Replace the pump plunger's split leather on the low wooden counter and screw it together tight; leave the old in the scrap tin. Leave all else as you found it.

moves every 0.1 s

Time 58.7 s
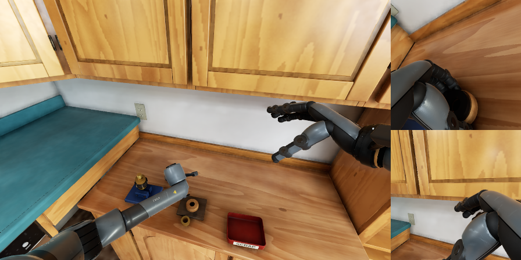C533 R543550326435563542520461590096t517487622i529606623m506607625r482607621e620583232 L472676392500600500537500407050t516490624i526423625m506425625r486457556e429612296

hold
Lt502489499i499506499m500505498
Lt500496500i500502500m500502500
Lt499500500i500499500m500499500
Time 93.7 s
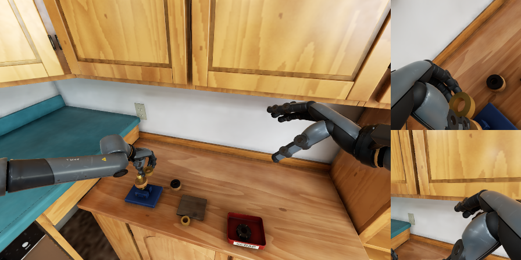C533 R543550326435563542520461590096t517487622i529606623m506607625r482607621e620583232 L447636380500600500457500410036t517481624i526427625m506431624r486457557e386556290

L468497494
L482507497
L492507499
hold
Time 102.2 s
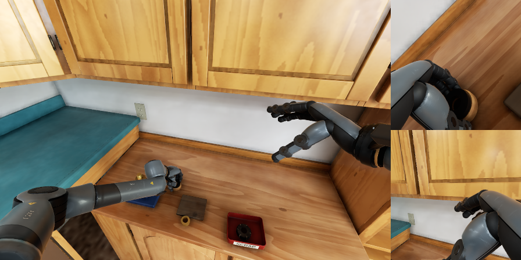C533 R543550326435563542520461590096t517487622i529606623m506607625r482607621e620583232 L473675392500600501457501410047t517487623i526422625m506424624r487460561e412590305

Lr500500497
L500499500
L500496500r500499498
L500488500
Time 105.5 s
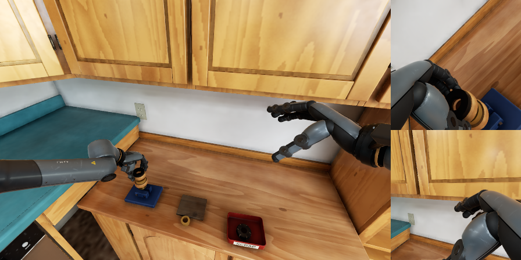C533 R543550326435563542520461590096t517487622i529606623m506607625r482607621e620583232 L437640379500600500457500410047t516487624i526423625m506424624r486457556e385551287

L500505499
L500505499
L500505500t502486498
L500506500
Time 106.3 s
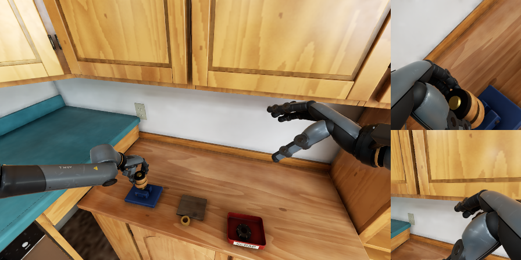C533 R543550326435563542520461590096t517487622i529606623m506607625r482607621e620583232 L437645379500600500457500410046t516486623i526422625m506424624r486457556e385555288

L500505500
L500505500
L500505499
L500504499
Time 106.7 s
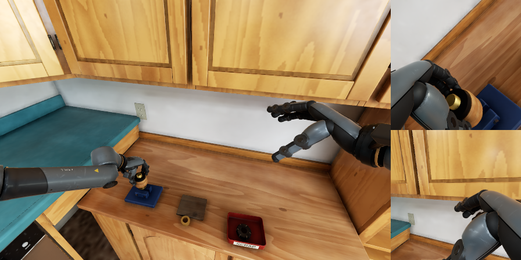C533 R543550326435563542520461590096t517487622i529606623m506607625r482607621e620583232 L437647379500600501457501410048t516487623i526422625m506424625r486457556e385556288

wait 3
L500501500t501491499i500505499m500504499
Lt500498500i500501500m500501500
L500500500t500501500i500499500m500499500
L500499500t500501500i500499500m500499500
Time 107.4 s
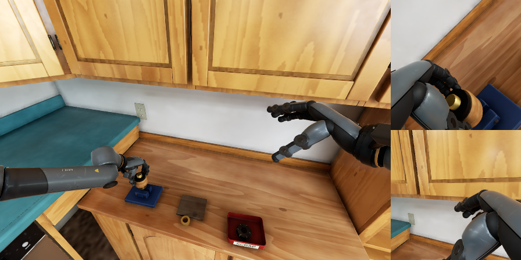C533 R543550326435563542520461590096t517487622i529606623m506607625r482607621e620583232 L437647379500600501457501410052t516490623i527420625m506422625r486457556e385557288

L500493499t500501500i500498500m500498500
L500485499t500502500i500497500m500497500
L500477500t500506500i501493500m500491500r500501502
L500474500500501500500t501495500i500502500m500501500r500503511
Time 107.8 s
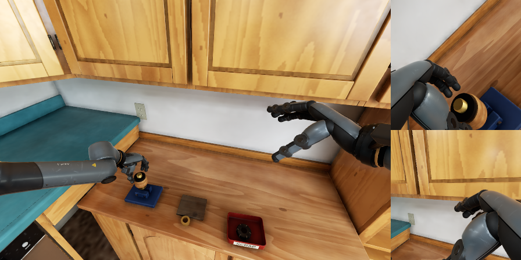C533 R543550326435563542520461590096t517487622i529606623m506607625r482607621e620583232 L437640379500600501457501410061t516493623i527415625m506416625r487458557e385553287

L502480499501507500500t501494500i500503500r500502510
L503490497503513501500t501489500i499507500m500508499r500501505
L507497495503516501500t500497500i500502500m500502500r500500502
L510501492503517501500t500497500i500502500m500501500
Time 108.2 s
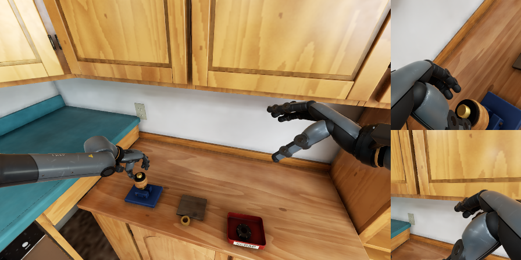C533 R543550326435563542520461590096t517487622i529606623m506607625r482607621e620583232 L439636377499600504440503420046t517484623i526421625m506422624r487460566e385548286

L515504488503517501500t500501500m500499500
L519508484503517502500
L524512481504518502500
L526516480504517501500
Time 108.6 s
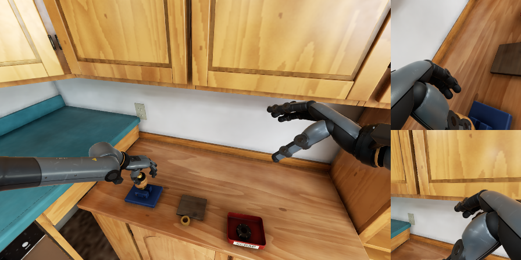C533 R543550326435563542520461590096t517487622i529606623m506607625r482607621e620583232 L448640370499599510421505439047t517485623i526421625m506422624r487460567e385549287

L525517480503516501500e502507505
L523516481503516501500
L522514483503517501500
L521514483503517501500
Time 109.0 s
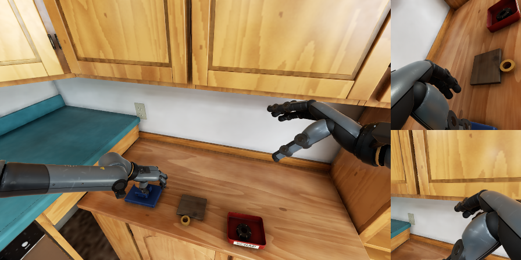C533 R543550326435563542520461590096t517487622i529606623m506607625r482607621e620582232 L458646362500599515408506460047t517485623i526421625m506422624r487460567e386552289

L521513483503517501500
L521514484503517501500
L520514484503517501500
L520514484503517501500
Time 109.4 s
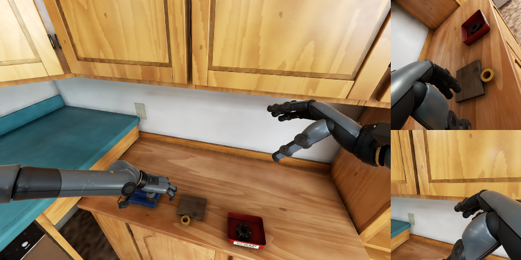C533 R543550326435563542520461590096t517487622i529606623m506607625r482607621e620582232 L466652356502598519402506482047t517485623i526421625m506422624r487460567e388557293

L521513484503517502500
L520513484503518502500
L520513484504518501500
L520514484504517501500
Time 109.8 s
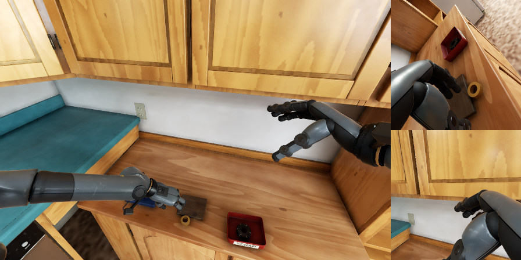C533 R543550326435563542520461590096t517487622i529606623m506607625r482607621e620582232 L476658349506597524401504512047t517485623i526421625m506422624r487460567e391563296

L520514484503517501500
L519513484503517501500
L517512486503515501500
L515510489502512501500
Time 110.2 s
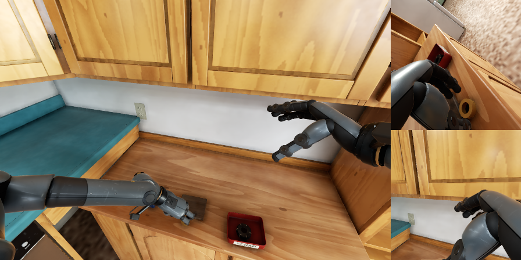C533 R543550326435563542520461590096t517487622i529606623m506607625r482607621e620582232 L484664342511596526406501535047t517485623i526421625m506422624r487460567e394569299

L509505494501507501500
hold
hold
hold
L502505505494499503500
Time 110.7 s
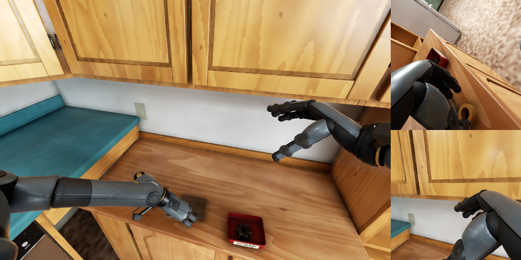C533 R543550326435563542520461590096t517487622i529606623m506607625r482607621e620582232 L486665341511596526408500539047t517485623i526421625m506422624r487460567e396571300

L505509511487500506500e521511517
L507510514483500507500e528513521
L507512512484500507500e529515519
L505514508489500505500e523515513
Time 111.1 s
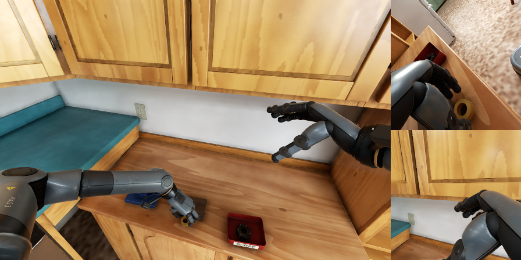C534 R543551326435563542520461590096t517487622i529606623m506607625r482607621e620583232 L488671345502600505408500539047t517485623i526421625m506422624r487460567e406578308

L503515504495500502500t500497500i500503500m500502500e515512506
L501510502t500495500i500505500m500505500
L500504500i500505500
Lt500496500i499506500m500505500
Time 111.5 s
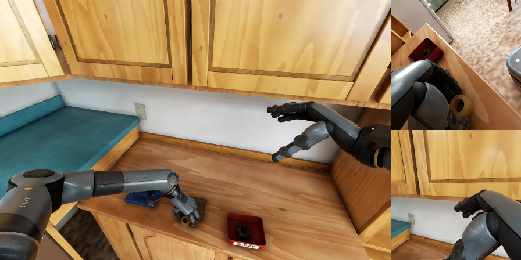C533 R543550326435563542520461590096t517487622i529606623m506607625r482607621e620583232 L489675346500600500408500539039t517481623i526426625m506426624r487460567e411581310

Lt500496500i499506500m500504500
Li499506500m500504500
Lt500501500i500501500m500504500
Lm500504500
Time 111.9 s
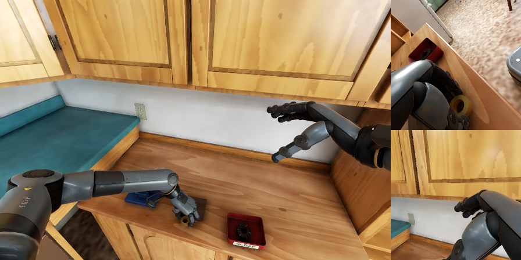C533 R543550326435563542520461590096t517487622i529606623m506607625r482607621e620583232 L489675346500600500408500539033t517479624i526430625m506430624r487460567e410581309

Lm500505500
Lt500494499i500505499m500501499
Lt501489499i499507499m500501499r500500497
Lt500492499i500504499m500500499
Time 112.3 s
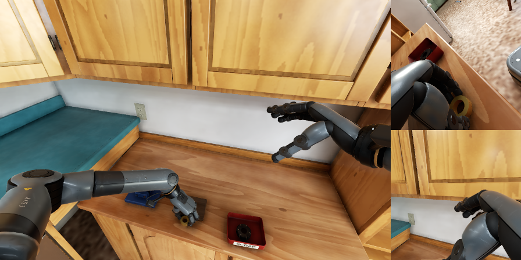C533 R543550326435563542520461590096t517487622i529606623m506607625r482607621e620583232 L489675346500600500408500539032t517480623i526431625m506432624r487460566e410581309

Lt501492499i500504499m500502500r500500497
L500500500t501491498i500505498m500503499r500500497
Li500506499r500500497
Lr500500497
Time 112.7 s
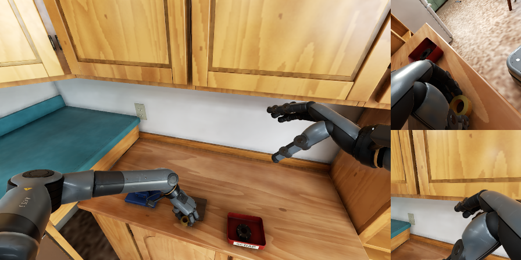C533 R543550326435563542520461590096t517487622i529606623m506607625r482607621e620583232 L489675346500600500408500539031t517479623i526431624m506431624r487460562e410581309

Lt501491499m500503499r500500497
Lt501490499i499507499
L500497500r500499498
L500492500500499500500t501489498r500499498
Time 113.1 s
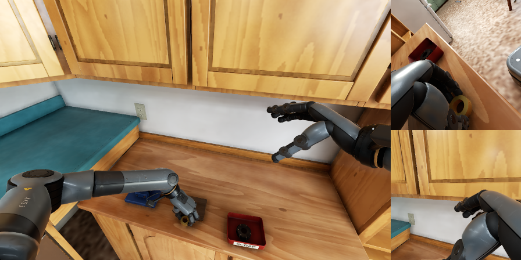C533 R543550326435563542520461590096t517487622i529606623m506607625r482607621e620583232 L489675346500600500408500539031t517479624i526431625m506431624r487460559e410581309

L500479500500494500500m500504499
L500465500500489500500r500499499
L500453500500486500500t502488498
L499448499500484500500i499508498m500505499r500499499
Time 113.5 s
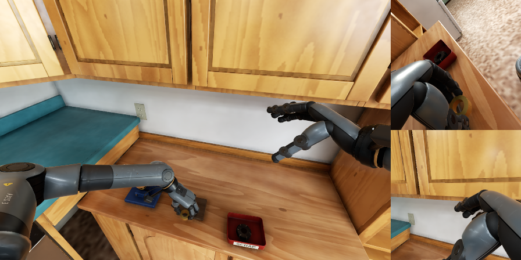C533 R543550326435563542520461590096t517487622i529606623m506607625r482607621e620583232 L489661347500600501403500525031t516478624i526431625m506431624r487458557e403572307

L498447500499482500500t502487497m500505498r500499499e480464490
L496448503499482500500e481463488
L490454506500482500500e484467486
L484461510500481500500
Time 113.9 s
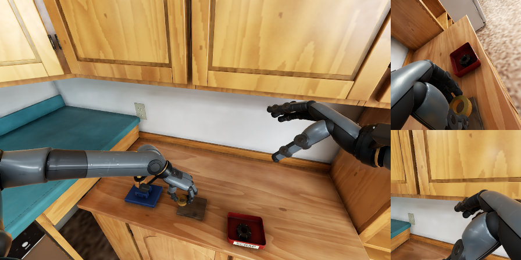C533 R543550326435563542520461590096t517487622i529606623m506607625r482607621e620583232 L486638348500600501400500499030t517478623i526431625m506432624r486457556e395556302

L476470515500481500500
L469479519499482500500
L462487523499482500500
L458493527500482500500
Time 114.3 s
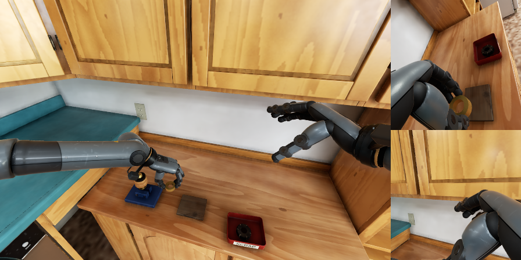C533 R543550326435563542520461590096t517487622i529606623m506607625r482607621e620583232 L476629355500600500403500474030t517478623i526431625m506432624r486457556e389547294

L455498529500482500500
L453500529500482500500
L452501529500484500500
L454503528500485500500
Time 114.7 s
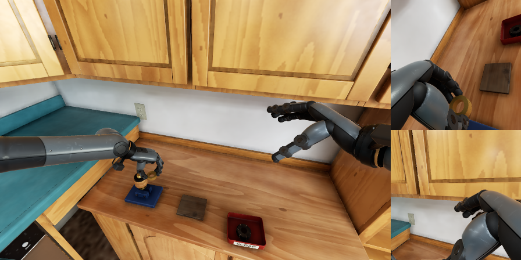C533 R543550326435563542520461590096t517487622i529606623m506607625r482607621e620583232 L453628368500600500415500447030t517478623i526431625m506432624r486457556e387544289

L459508526500485501500
L465513522500483501500
L477516514501484501500
L489517506501488500500
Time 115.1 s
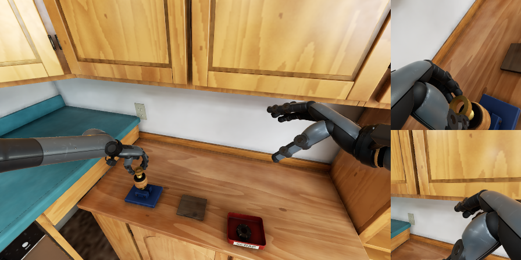C533 R543550326435563542520461590096t517487622i529606623m506607625r482607621e620583232 L438633378500600500430500428030t517478623i526431625m506432624r486457556e387545289

L497510501501494500500
hold
hold
hold
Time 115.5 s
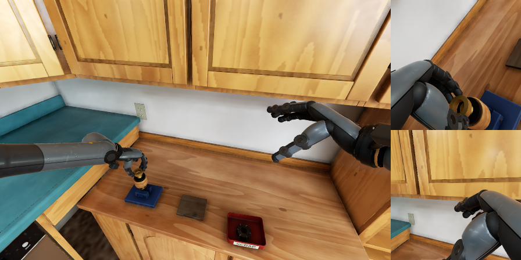C533 R543550326435563542520461590096t517487622i529606623m506607625r482607621e620583232 L437636378500600500434500424030t517478623i526431625m506432624r486457556e387546289

L500500500
hold
L501500500e498507498
Le496511495
Le496513495
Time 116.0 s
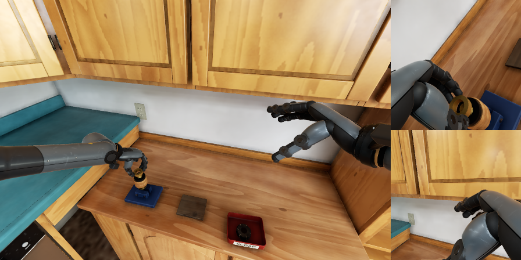C533 R543550326435563542520461590096t517487622i529606623m506607625r482607621e620583232 L437636378500600500434500425030t517478623i526431625m506432624r486457556e386549288

Le496515495
Le496518495
L501499500e496519494
Re499502502 Le497522493
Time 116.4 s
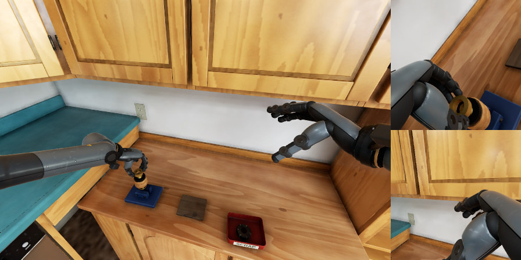C533 R543550326435563542520461590096t517487622i529606623m506607625r482607621e620583232 L437636378500600500435500424030t517478623i526431625m506432624r486457556e384556286

Le497524492
Le499528493
L501500500e501534493
Le503538491
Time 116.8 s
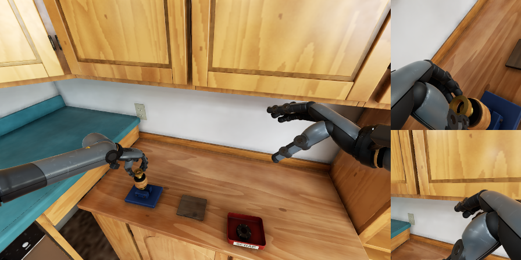C533 R543550326435563542520461590096t517487622i529606623m506607625r482607621e620583232 L437636378500600500435500424030t517478623i526431625m506432624r486457556e383569282

L501499501e506540491
Le510541492
L501499500e514541493
L501499500e517540494
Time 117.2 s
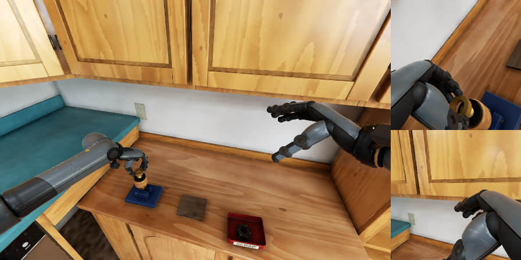C533 R543550326435563542520461590096t517487622i529606623m506607625r482607621e620583232 L437636378500600500435500424030t517478623i526431625m506432624r486457556e387586278

Le517533496
hold
hold
hold
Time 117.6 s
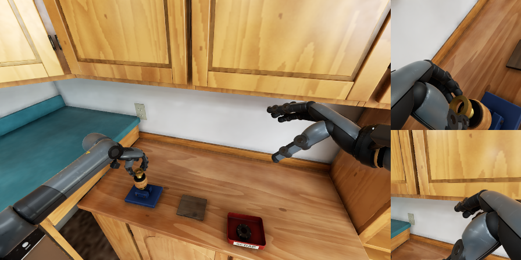C533 R543550326435563542520461590096t517487622i529606623m506607625r482607621e620583232 L437636378500600500435500424030t517478623i526431625m506432624r486457556e392595277

hold
L499500499
L499502498
L499503498
L500505499
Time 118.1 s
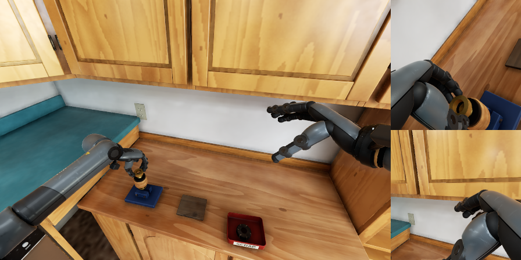C533 R543550326435563542520461590096t517487622i529606623m506607625r482607621e620583232 L437637378500600500435500424030t517478623i526431625m506432624r486457556e392595277

L500505500
L500505500
L500505500
L500504499
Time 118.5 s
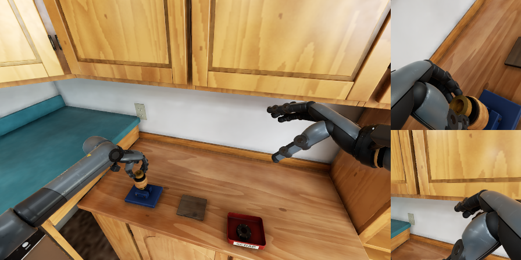C533 R543550326435563542520461590096t517487622i529606623m506607625r482607621e620583232 L437639378500600500435500424030t517478623i526431625m506432624r486457556e392595276

L500500500i499509498m500504500
L500500500
hold
hold
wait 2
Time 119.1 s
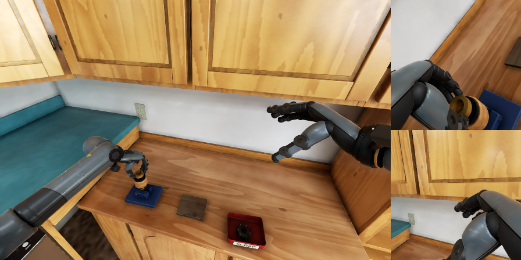C533 R543550326435563542520461590096t517487622i529606623m506607625r482607621e620583232 L437639378500600500435500424030t517478623i526431625m506432625r486457556e392595277

L500500499500502500500
L500500499500510500500t502488498i499508498m500504498
L499501499500521500500
L499501499499533500500t502489498m500503498
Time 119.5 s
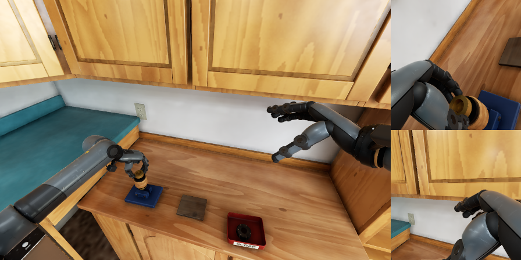C533 R543550326435563542520461590096t517487622i529606623m506607625r482607621e620583232 L437639378500600500424500435030t517478623i526431625m506432624r486457556e392594279

L499501498499541501500t502490498m500503499
L499501498500544500500
L499501499500543500500t501493499i499506499
L499501499499537500500t500498500i500502500m500501500
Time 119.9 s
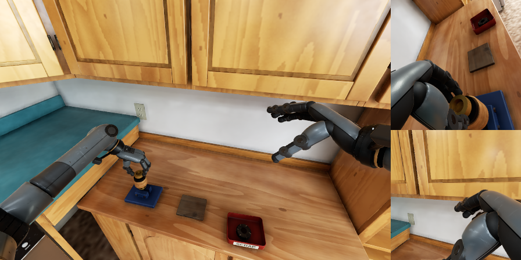C533 R543550326435563542520461590096t517487622i529606623m506607625r482607621e620583232 L437639377501600501400501493031t517478623i526430625m506431624r486457556e398590292

L499500498499525501500t500501500i500499500m500499500
L499501499500502501500t500501500i500499500
L499501499500479501500t501502500i500498500m500498500
L499500499500461500500t501502500i500497500m500497500
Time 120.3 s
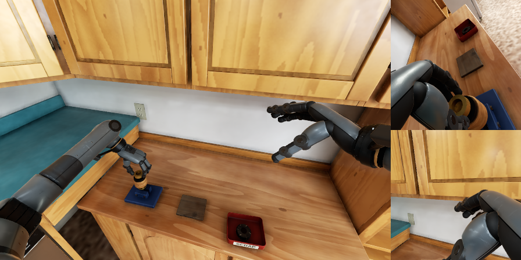C534 R543550326435563542520461590096t517487622i529606623m506607625r482607621e620583232 L437639377500600499400500499034t517480623i526429625m506429624r486457556e399590294

L499499500501450500500t500502500i500497500m500497500
L500499501501446500500t500501500
L501499501501447499500e487509464
L501499501501447499500
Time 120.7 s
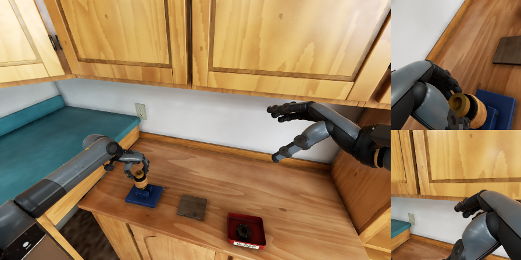C533 R543550326435563542520461590096t517487622i529606623m506607625r482607621e620583232 L436640377499600499428499430039t517481623i526425625m506426625r486457556e391593278

L501499501501447500500e506523479
L502498501502446500500i500499500r500501502
L501498501502445500500
L501498501501445500500r500501505
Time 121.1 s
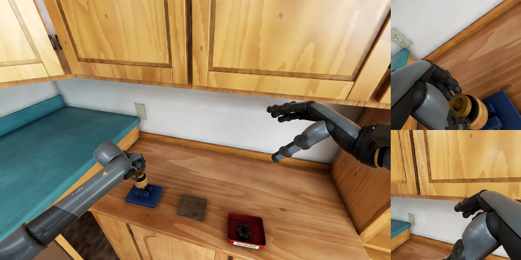C533 R543550326435563542520461590096t517487622i529606623m506607625r482607621e620583232 L436639377500600499501499400040t517481623i526425625m506426624r487458558e397604273

L500498502501445500500t500498500i500504499m500502500r500502509
L500498502501444501500t500495500i499507499m500505500
L500499501500445501500
L501498501500453501500t500501500i500504500m500505500
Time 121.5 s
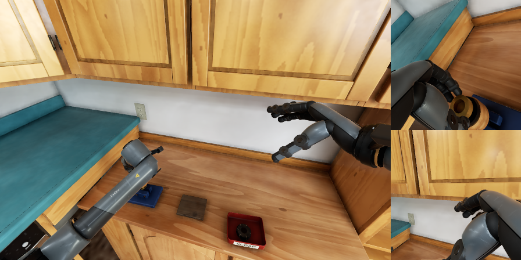C533 R543550326435563542520461590096t517487622i529606623m506607625r482607621e620583232 L436639377501600500574499433034t516481624i526430624m506430625r487460566e414614282

L501498501500464501500t501500500i500504500m500505500e530502523
L500499501500488501500i500499500m500505500
L500500500500514501500m500505500
L500500499500536500500t501495500i500501500m500501500
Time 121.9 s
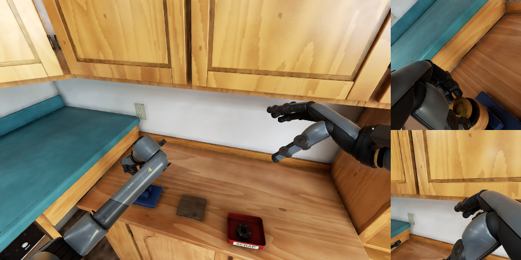C534 R543550326435563542520461590096t517487622i529606623m506607625r482607621e620583232 L436639377500600500586500448033t517482624i526431624m506434625r487460566e419614285

L501500500500549500500t500491499i500504500m500502499r500499498
L501501500500554500500r500500497e456483472
L501501500500555499500i500504499m500503498
L501501499500556499500t500491498i500505498r500500497
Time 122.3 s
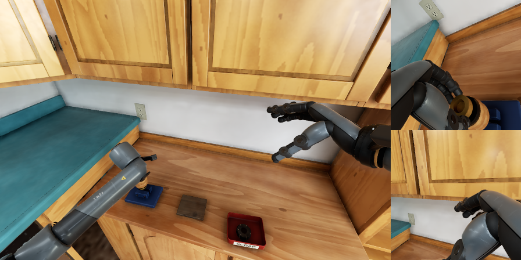C533 R543550326435563542520461590096t517487622i529606623m506607625r482607621e620583232 L436639378500600500525500403031t517480624i526431625m506433625r487460564e402608275

L501501499500556500500m500504498r500500497
L501501498500554500500t500491498i499507498m500506498r500500497
L501501498499553499500i499507499r500500497
L500502498499553499500e493476521
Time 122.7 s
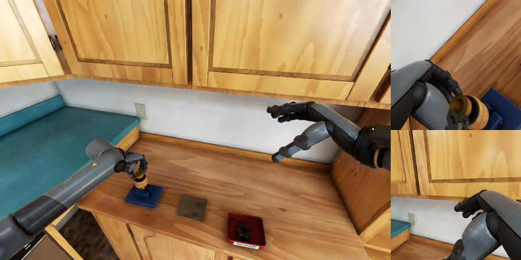C533 R543550326435563542520461590096t517487622i529606623m506607625r482607621e620583232 L437639378499600500447500415031t516478623i526430624m506432624r487460560e390594275

L499501498499553499500r500499497
L499501498499553500500
L499501498499554500500
L499500498499549500500t500496499i500503499m500503499
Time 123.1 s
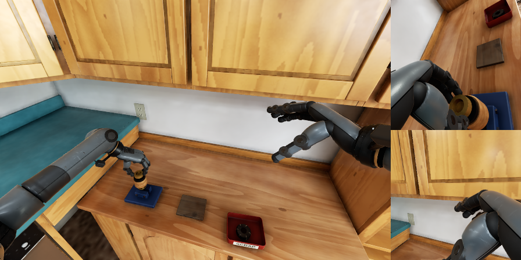C533 R543550326435563542520461590096t517487622i529606623m506607625r482607621e620583232 L437639378499600501405500469031t516478623i526430625m506432624r487459558e395589289

L498500498499540500500t501500500i500499500m500499500r500501501
L498500497499525500500t500501500
L498500498499511500500t500502500i500498500m500499500
Lt500503500i500498500m500499500
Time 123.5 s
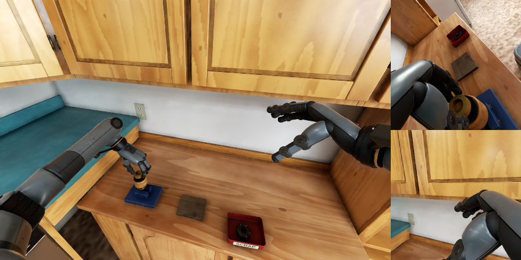C534 R543550326435563542520461590096t517487622i529606623m506607625r482607621e620583232 L437639377501600501402501518034t516480623i526428625m506430625r487460558e401587298

Li500498500m500498500
Lt500501500
hold
L501500499500492501500m500501499
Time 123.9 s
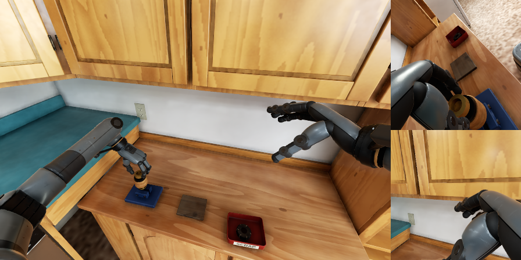C533 R543550326435563542520461590096t517487622i529606623m506607625r482607621e620583232 L437639377501600500402500519039t516482623i526427625m506427625r487460558e402587299

L501500500500480500500
L501500500500465500500
L501500500500453500500
L501500499500448500500
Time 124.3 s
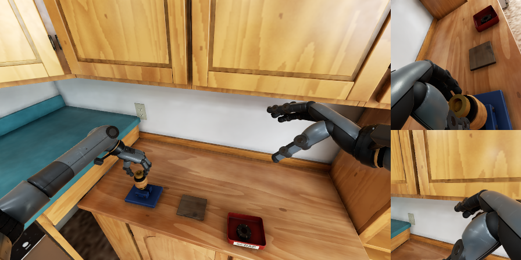C533 R543550326435563542520461590096t517487622i529606623m506607625r482607621e620583232 L437640377499600499404499471038t516482623i526426625m506428624r487460558e394589288

L501500500501448500500m500501500
L502499501501450499500e491509471
L502499501501450499500
L501499501501449500500
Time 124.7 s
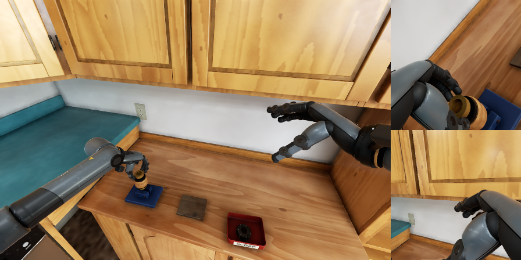C533 R543550326435563542520461590096t517487622i529606623m506607625r482607621e620583232 L437640378500600499451499413038t516482623i526426625m506428624r487460558e389592275

L501499501501447500500i500499500m500498500r500500504
L501500501501446500500r500500505
L500499502501445501500
L499499502500444501500t501496501i500504500m500503501r500500505
